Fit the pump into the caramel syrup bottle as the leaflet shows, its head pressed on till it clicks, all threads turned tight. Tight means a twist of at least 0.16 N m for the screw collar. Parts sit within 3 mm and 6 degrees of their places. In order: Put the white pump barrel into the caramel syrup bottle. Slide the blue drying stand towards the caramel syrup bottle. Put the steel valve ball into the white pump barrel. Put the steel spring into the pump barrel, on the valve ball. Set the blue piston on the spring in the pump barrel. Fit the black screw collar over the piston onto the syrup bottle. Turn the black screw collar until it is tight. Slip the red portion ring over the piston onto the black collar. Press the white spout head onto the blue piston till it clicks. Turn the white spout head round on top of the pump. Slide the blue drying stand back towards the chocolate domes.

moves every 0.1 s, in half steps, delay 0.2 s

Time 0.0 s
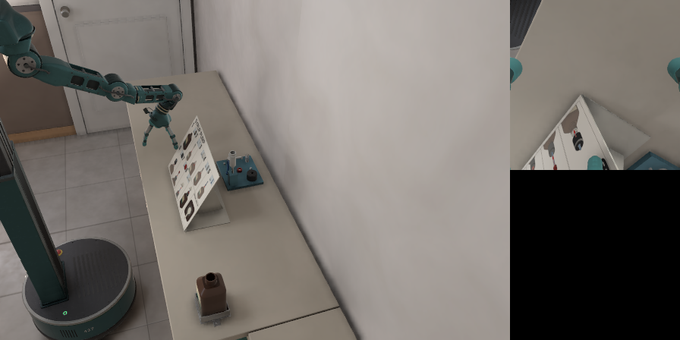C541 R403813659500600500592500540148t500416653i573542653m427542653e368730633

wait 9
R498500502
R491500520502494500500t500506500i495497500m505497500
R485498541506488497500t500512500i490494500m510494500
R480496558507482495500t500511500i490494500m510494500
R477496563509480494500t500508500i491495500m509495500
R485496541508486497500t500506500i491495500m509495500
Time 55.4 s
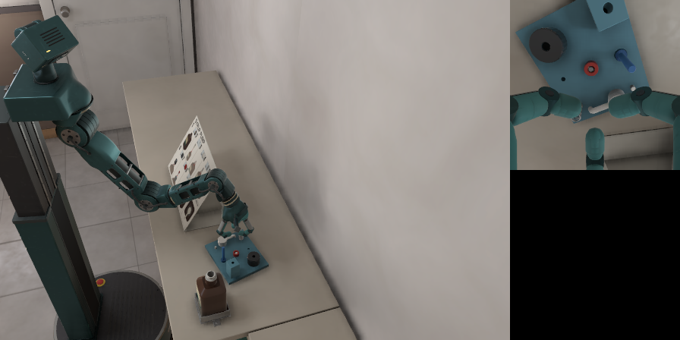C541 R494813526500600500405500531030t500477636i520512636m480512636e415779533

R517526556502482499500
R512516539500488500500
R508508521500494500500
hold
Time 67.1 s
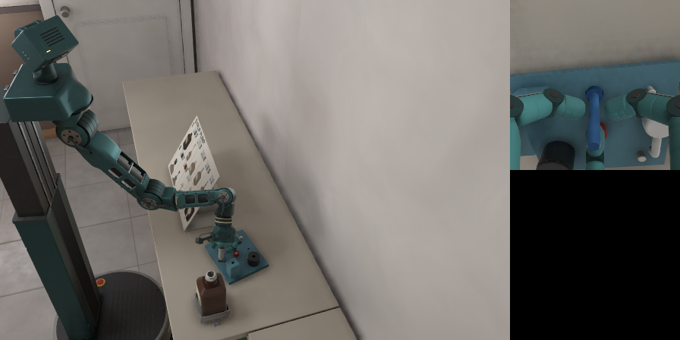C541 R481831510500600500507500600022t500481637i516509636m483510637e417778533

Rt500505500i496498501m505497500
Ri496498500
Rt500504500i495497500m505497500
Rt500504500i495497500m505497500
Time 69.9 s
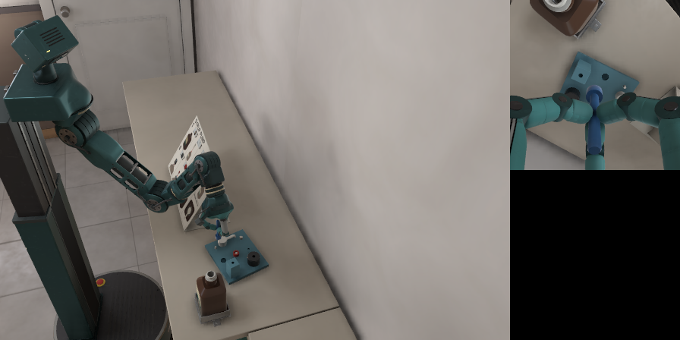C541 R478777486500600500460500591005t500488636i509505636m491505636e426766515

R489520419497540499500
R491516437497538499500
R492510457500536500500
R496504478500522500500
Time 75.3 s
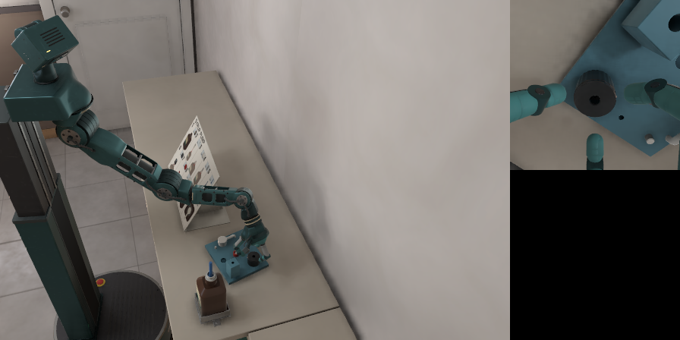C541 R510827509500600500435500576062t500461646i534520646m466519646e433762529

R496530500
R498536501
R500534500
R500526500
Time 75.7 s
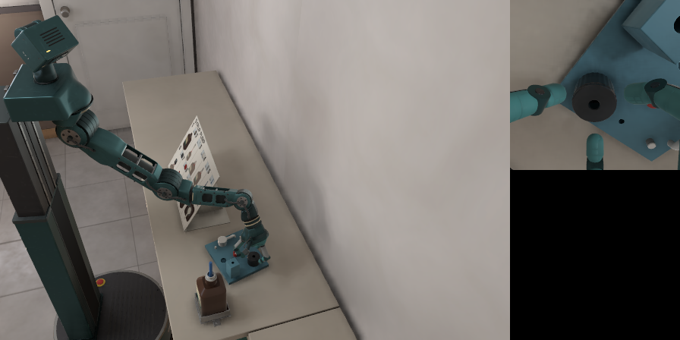C541 R509831509500600500435500576062t500461646i534520646m466519646e434761529

R500516500
R500506500
hold
Rt500502497i497499496m502499496
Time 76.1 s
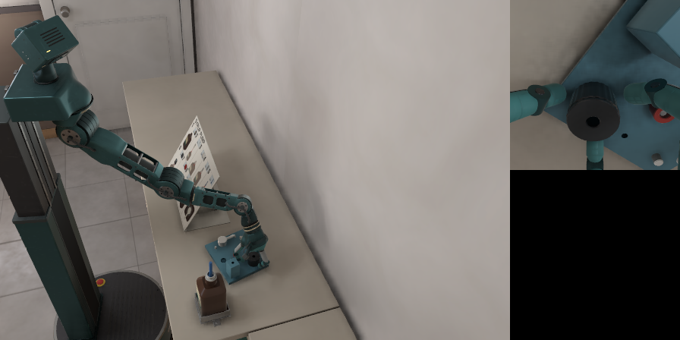C541 R510835509500600500435500576062t500461646i534520646m466519646e435760529

Rt500505493i496497493m504498493
Ri496498493m504498493
Rt500503496i496498494m504498494
Ri496498497m504497497
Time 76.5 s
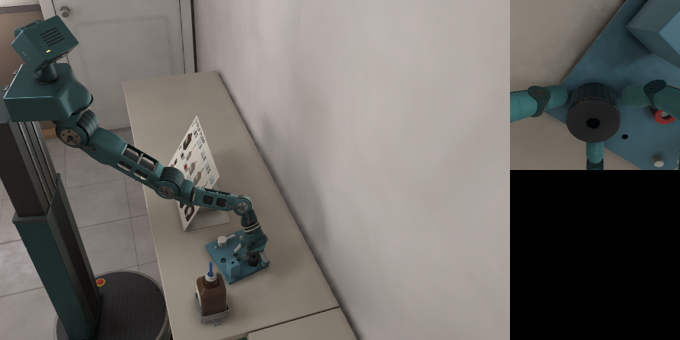C541 R510836509500600500435500576054t500464641i530518641m470518640e435760529

Rt500501499i496498499m504497499
Rt500502498i496498500m504497500
Rt500503498i495497500m504497500
Rt500501500i499499499m501500499
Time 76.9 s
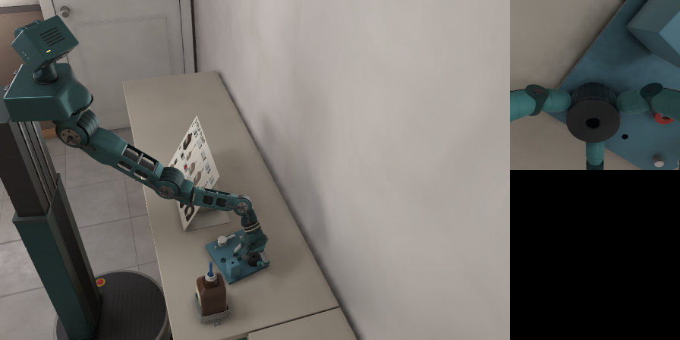C541 R509836509500600500435500576045t500467638i526515637m474515637e435760529

Rt500502501i497498498m503498498
Rt500504499i494496496m506496496
Rt500505498i492496496m508496496
Rt500505498
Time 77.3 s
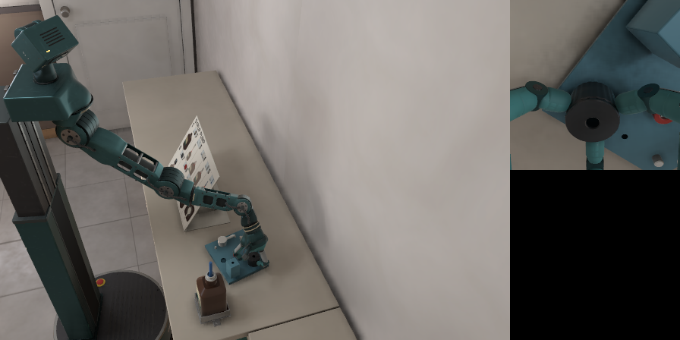C541 R509836509500600500435500576044t500467638i525515637m475514636e435760529

hold
Rm506496497
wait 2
R500474500
R498448496
R486430485
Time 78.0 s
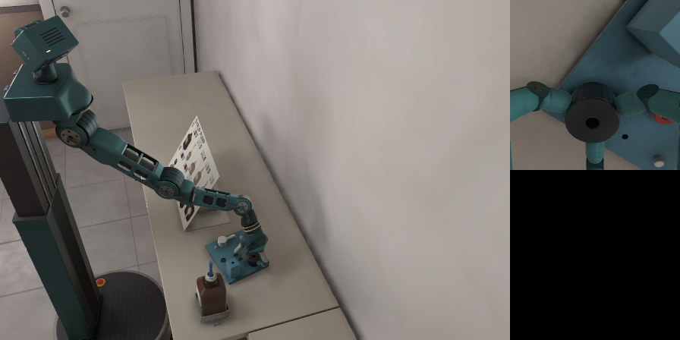C541 R510834509500600500435500576042t500468638i525514636m476514636e434761529

R473422469
R463422456
R457428450
R455432446
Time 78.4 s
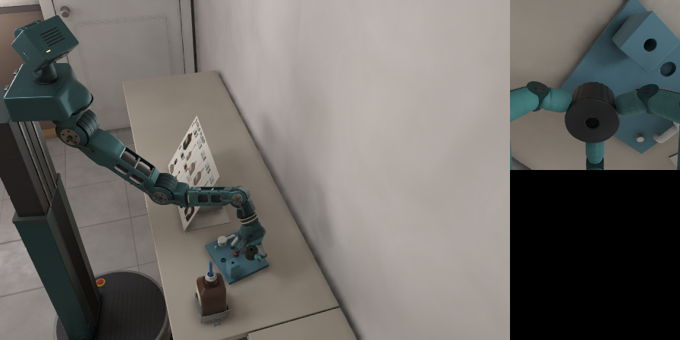C541 R503816502500600500435500576042t500468638i525514636m476514636e428768527

R458430447
R458430447500502500500
R456432448
R455432446501502502500
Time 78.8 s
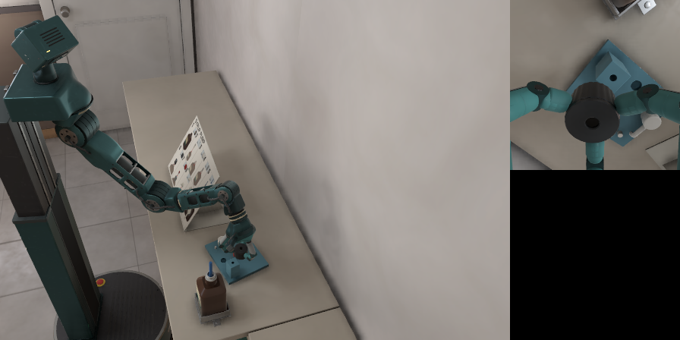C541 R495803492501600500436501577042t500468638i525514636m476514636e424770521

R458430447501504502500
R458430447
R456432448499502503500
R461438452
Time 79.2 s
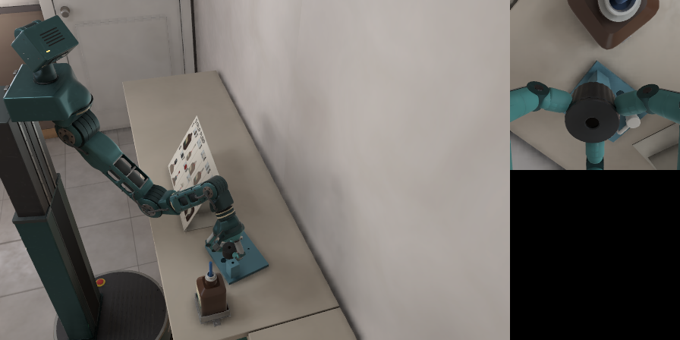C541 R486788481501600500437500578042t500468638i525514636m476514636e424768514

R466446459
R473460469500500500500
R482472478500498500500
R492484488
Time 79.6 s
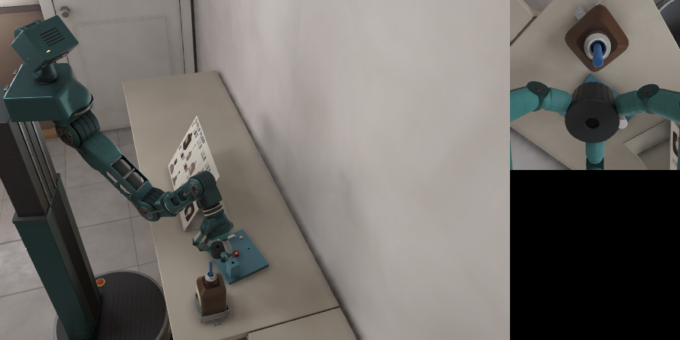C541 R478776471500600500437500578042t500468638i525514636m476514636e425764507

hold
Rt500505497i494496497m505496498
hold
R499500498
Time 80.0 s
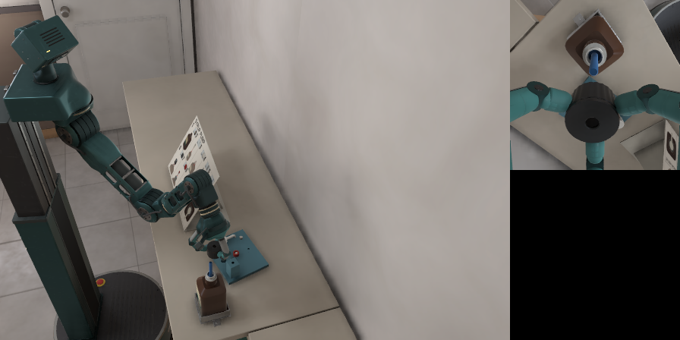C541 R477774470500600500437500578042t500468638i525514636m476514636e425763505

R494504487
R489506474
R487508469
R488508470
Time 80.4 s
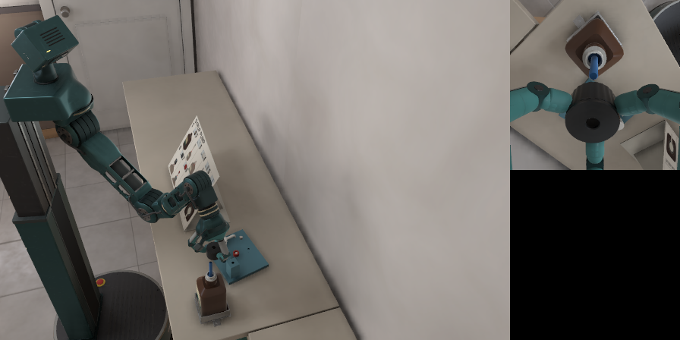C541 R476775467500600500437500578042t500468637i525514636m476514636e424764504

R493522481
R497536495
R498540501
R500534500
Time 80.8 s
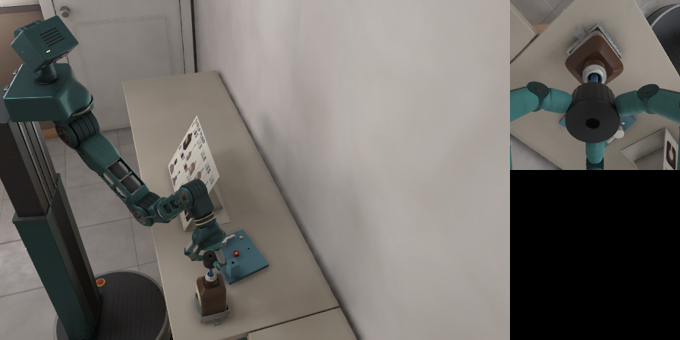C541 R474780463500600500437500578042t500468637i525514636m476514636e421766503

R500526500
R500522500
R500530500
R498542501
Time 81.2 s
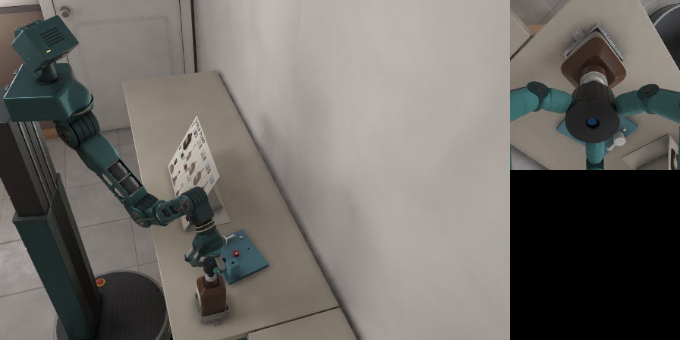C541 R474787463500600500437500578042t500468637i525514636m476514636e419769504

R496544502
R498540501
R500530500
R500520500
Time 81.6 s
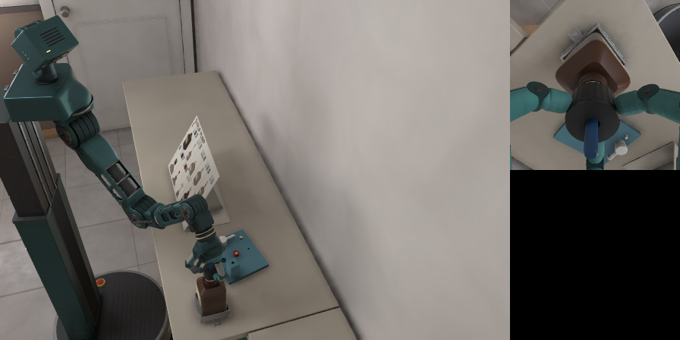C541 R474796463500600500437500578042t500468637i525514636m476514636e415772506

R500512500
hold
hold
hold
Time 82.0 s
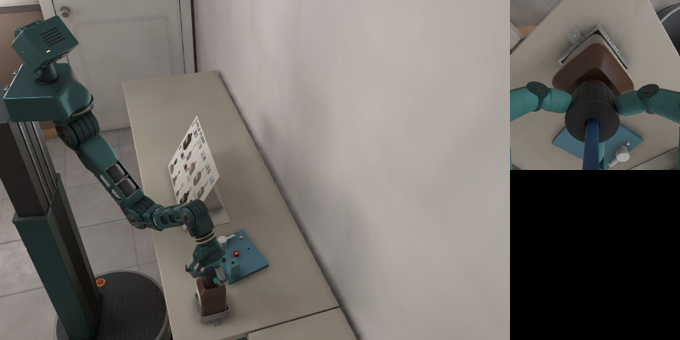C541 R474797463500600500437500578042t500468637i525514636m476514636e414773507

R500502500500502500500
R502502499500512500500
R502502499500546500500
R502502499500584500500
R503502501500602500500
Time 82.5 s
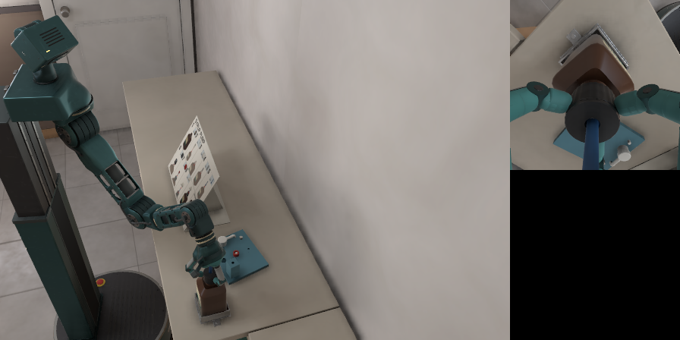C541 R474798463500600500443500582042t500468637i525514636m476514636e416773507

R503502501500606500500
R502502499498606501500
R502502499499598503500t500504499i496497499m504497499
R500502500499560503500t500501500i498499500m502499500
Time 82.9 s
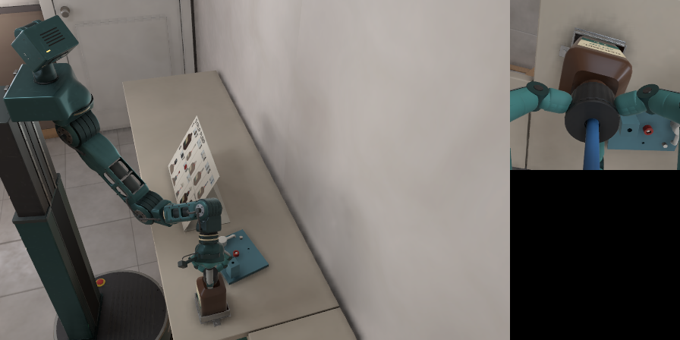C541 R475798463501600500513500599042t500468637i524514636m476514636e424766507

R500502500501516502500t500499501i501500500m499500500
R500502500500496500500
R499502498500486500500t500498503i502501500m499501500
R498502501500448500500m498501500
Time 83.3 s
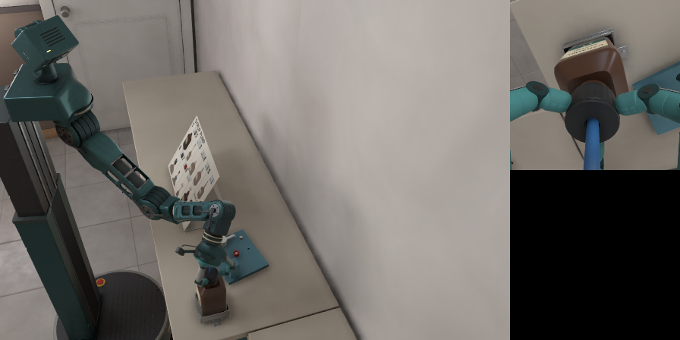C541 R475798463500600500547500588044t500467638i525515636m475515636e427762506

R498500501502410499500
R498498501500392500500i502501501m498501501
R497498499499388498500t500501499i503501503m498501503
R497500499499388498500m498501503
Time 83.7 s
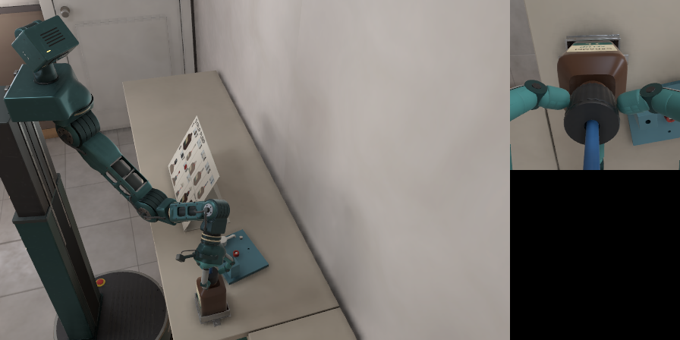C541 R474798463500600500503500600048t500465641i527516636m473516636e421769508

R497500499500396500500t500504496i498499499m503498499
R499498498500438500500t500502497i496498498
Rt500500499i496498498
R501500502500502500500t500501499i499500499m500500499
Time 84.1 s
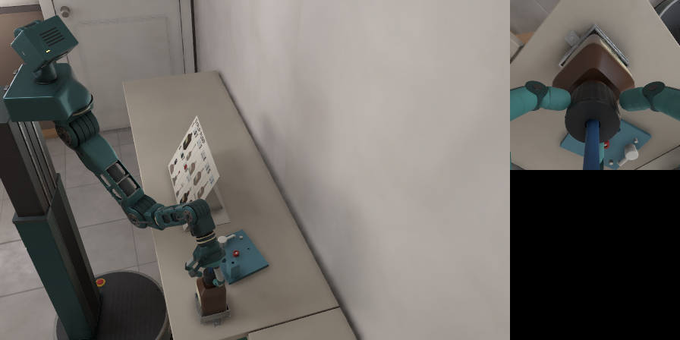C541 R474798463499600500432500574047t500467638i528516638m473516638e414774506

R501500502500514500500t500504498i497498498m502499498
R501500502500552500500t500506497i495497497m505497497
R501500502500590500500i494496496m506497497
R501500502500608500500t500506497m506497497
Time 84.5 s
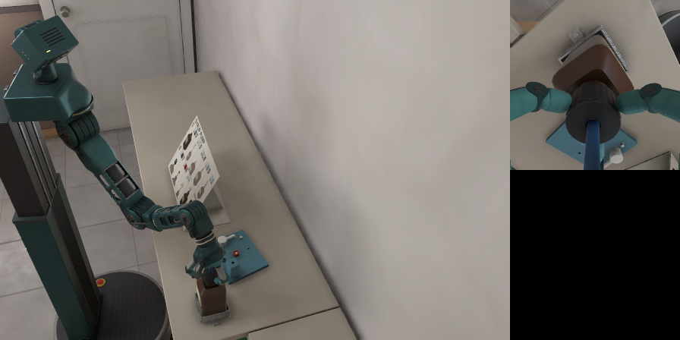C541 R474798463500600500443500582044t500468637i526515636m475515636e415773507

R501498502500612500500i494496497
R501498502498614501500
R502498499498604501500t500504498i496497498m504498498
R500498500498562501500t500501500i498499500m501499500
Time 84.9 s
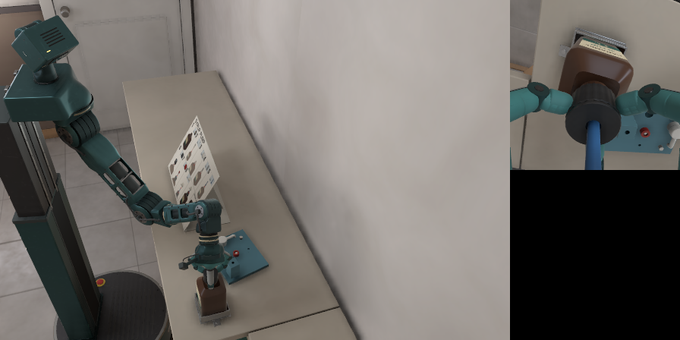C541 R474798463500600501511499599042t500469636i525515635m475514635e424766507

Rt500500501i501500500m499500500
R500498500500498500500t500499502
R500498500500486500500t500498503i502501501m498501500
R499500503500448500500
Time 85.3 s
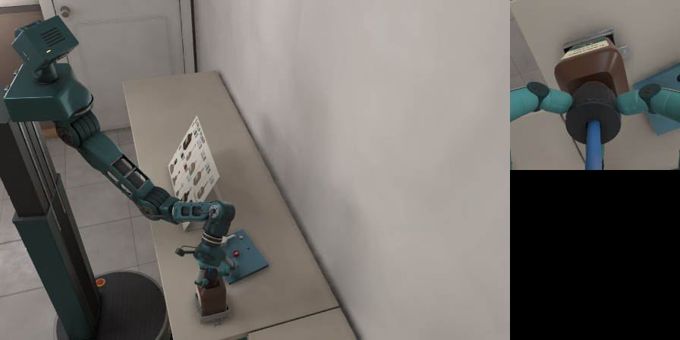C541 R475798463500600500547500588045t500468637i526515636m474515636e427762506

R499502503500410500500
R496500502500392500500
R497498499500388500500
R497500499500388500500t500501499i501500501m500500501
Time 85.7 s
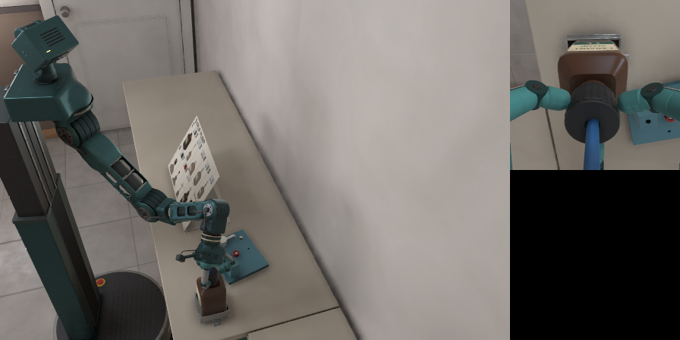C541 R475798463500600500502500600048t500466640i528516637m473516636e420769508

R497500499500398500500t500502497i498499499m502499500
R499500498499440498500t500502497i499499499m501499500
R500500500499494498500t500504497i496498498m504498498
R501500502500550500500t500506498i494496497m506497497
